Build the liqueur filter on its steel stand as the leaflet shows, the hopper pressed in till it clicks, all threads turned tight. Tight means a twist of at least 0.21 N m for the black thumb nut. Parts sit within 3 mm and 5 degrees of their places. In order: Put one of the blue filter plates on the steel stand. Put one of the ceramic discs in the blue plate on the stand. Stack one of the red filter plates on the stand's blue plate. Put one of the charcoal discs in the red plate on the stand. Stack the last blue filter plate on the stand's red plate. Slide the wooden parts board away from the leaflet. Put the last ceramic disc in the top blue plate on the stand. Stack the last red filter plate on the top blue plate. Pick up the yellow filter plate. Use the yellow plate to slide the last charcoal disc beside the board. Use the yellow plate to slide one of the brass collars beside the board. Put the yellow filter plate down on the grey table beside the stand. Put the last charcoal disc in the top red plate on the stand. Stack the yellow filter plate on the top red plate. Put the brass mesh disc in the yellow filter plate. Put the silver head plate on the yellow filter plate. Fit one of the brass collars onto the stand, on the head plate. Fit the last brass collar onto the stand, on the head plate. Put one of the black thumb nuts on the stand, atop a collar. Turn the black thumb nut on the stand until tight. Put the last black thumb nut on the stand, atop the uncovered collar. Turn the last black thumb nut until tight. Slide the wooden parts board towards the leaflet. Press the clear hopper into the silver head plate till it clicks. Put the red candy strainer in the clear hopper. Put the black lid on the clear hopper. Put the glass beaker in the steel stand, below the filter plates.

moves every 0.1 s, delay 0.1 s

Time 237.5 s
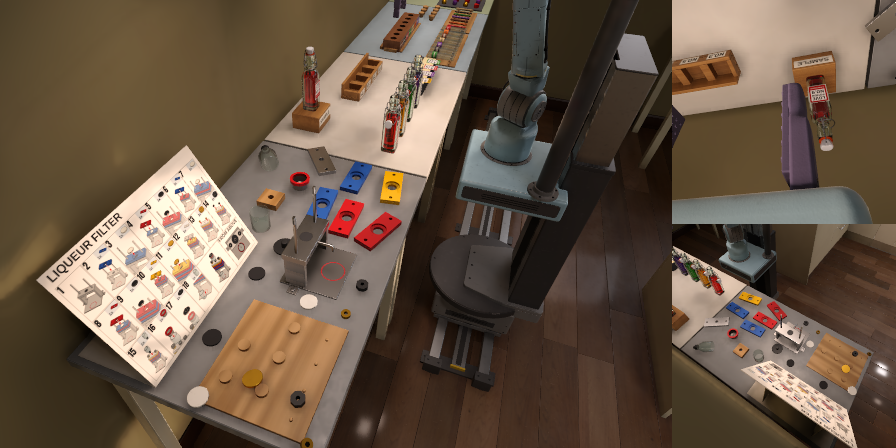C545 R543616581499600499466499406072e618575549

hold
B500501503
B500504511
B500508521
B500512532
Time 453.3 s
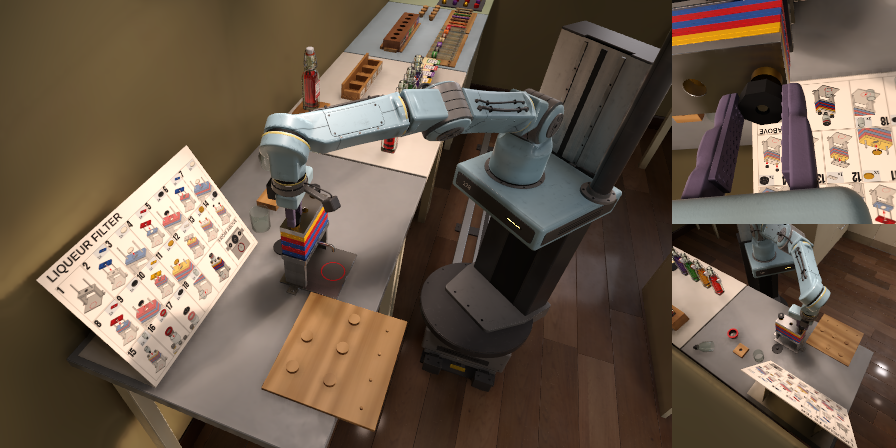C545 R477663414500600501463501407027e552616447

R495503505500556501500
R496503506500556501500
R498503507500555500500
R499503507500555500500
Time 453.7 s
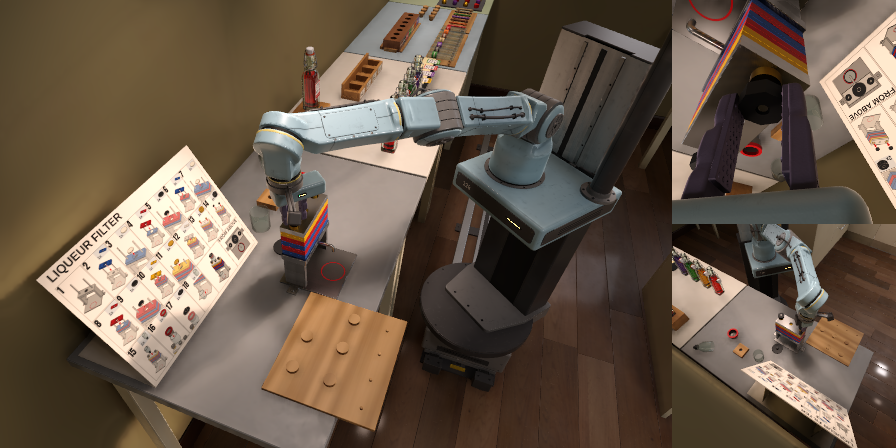C545 R476663415500600501411501455027e549621448

R500503508500556500500
R502502508500556501500
R503502507501554501500e510497488
R504502506501555500500e511500487
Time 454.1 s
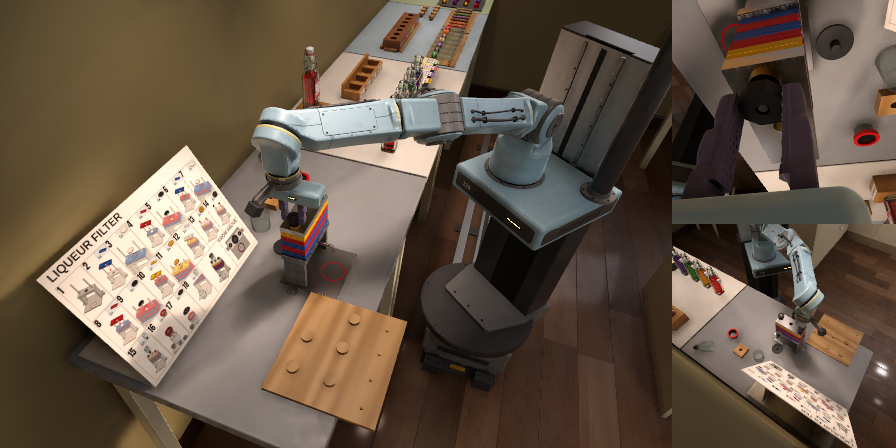C545 R475663418501600500406501534027e550620447

R506502506501555500500e512498486
R506502505501551501500e512498486
R505502503501532500500
R503502502501511500500
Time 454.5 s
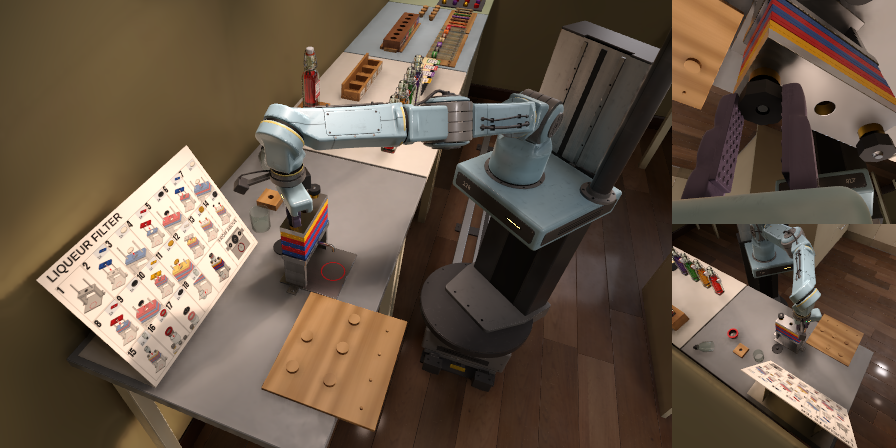C545 R477663420501600499465502593027e554619442

R502502501501502500500
hold
R501502501501500500510
R501501501501500500508
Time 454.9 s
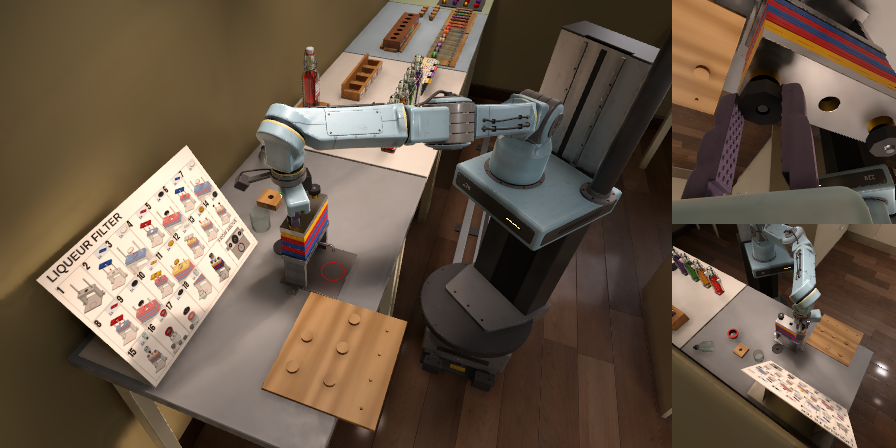C545 R477663420501600499469502595027e555619441

hold
R499499501
R498499502501498501500
R497499501501488501500
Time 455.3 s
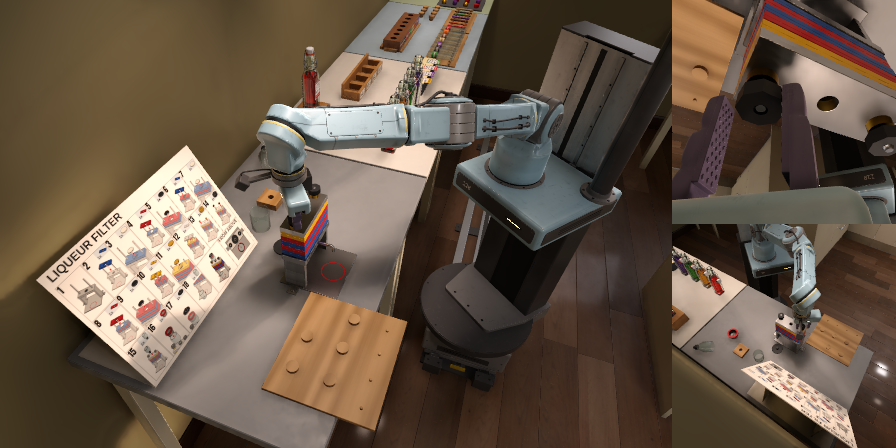C545 R477663420501600500468501595035e555620441

R497500499500476501500
R495500497500462500500
R495500495500452499500
R495500494500446499500
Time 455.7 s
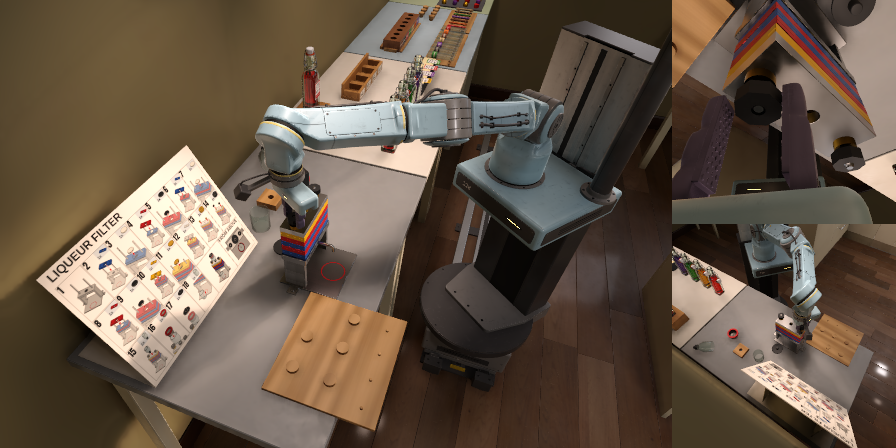C545 R475663420500600500432500573035e554619443

R496501493500445499500
R498500493500446499500
R499501493500446499500
R501500492500446500500
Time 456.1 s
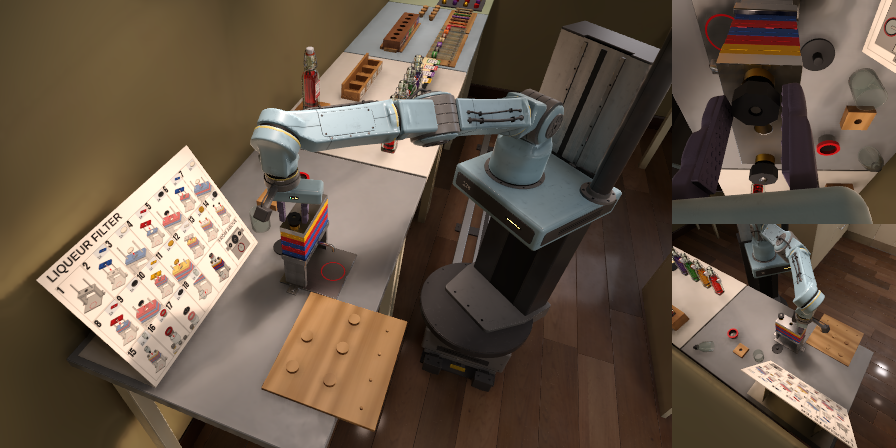C545 R474663417500600500401500511035e549622448

R502501493500447500500
R504500494500448499500
R505500494501448499500
R506500495501448500500
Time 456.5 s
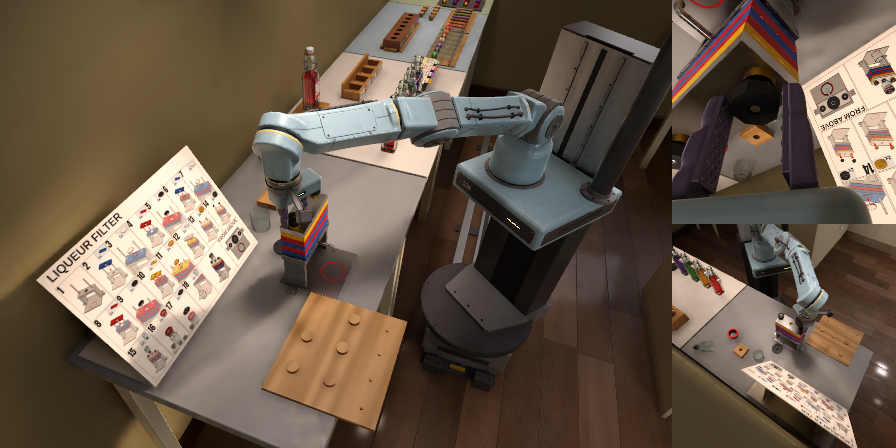C545 R475663414500600500423500436035e548622449

R508500496500447500500
R508499498500448499500e511486493
R507500500501447499500
R507500501500446499500
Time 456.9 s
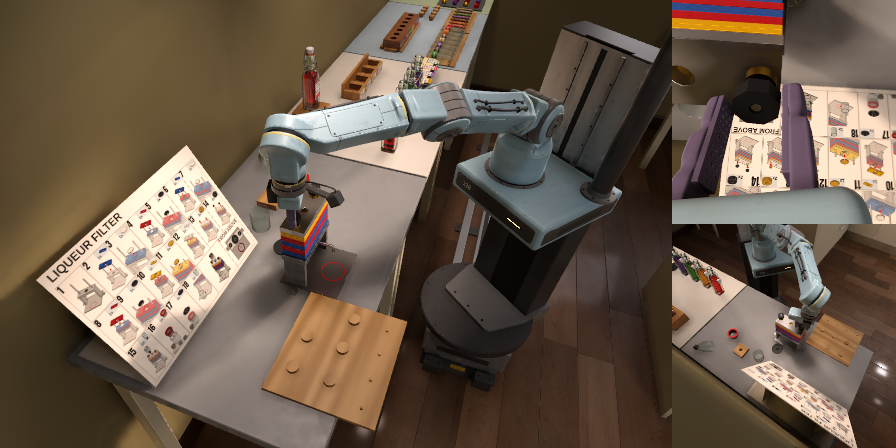C545 R478663413500600500502500400035e552617447

R507499503500446499500
R506500505500446500500
R506500505500446500500
R505500506500445500500
